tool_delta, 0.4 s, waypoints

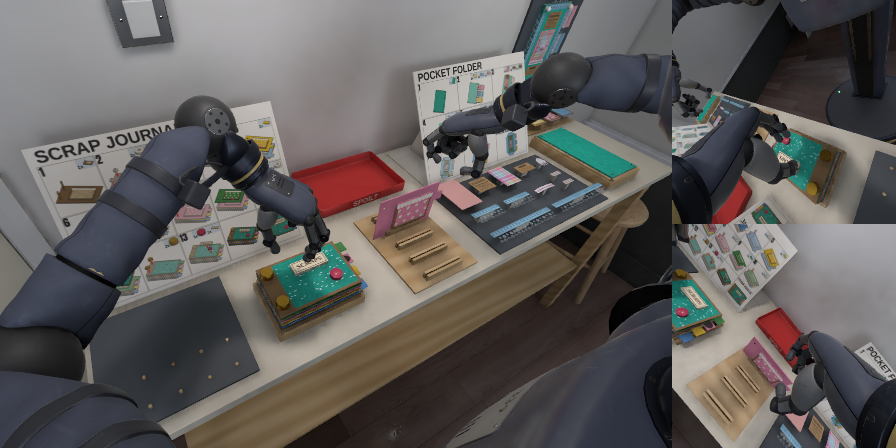R 234 380 555, 0 100 0, -77 0 64, 24, tips 16 20 107, 17 74 107, 6 44 74, -10 40 66, -22 39 59. L -47 426 383, 0 100 1, -99 0 11, 37, tips 15 -21 124, 23 -73 126, 6 -73 125, -10 -40 66, -22 -39 60. Base. Camera 598, 4 69 72, 100 -6 0

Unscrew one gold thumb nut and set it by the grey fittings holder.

R500500500500500500499t500500500i500500500m500500500r500500500l500500500 L513505520499501576501t500501500i500500500m500500500r500500500l500500500 B500500500
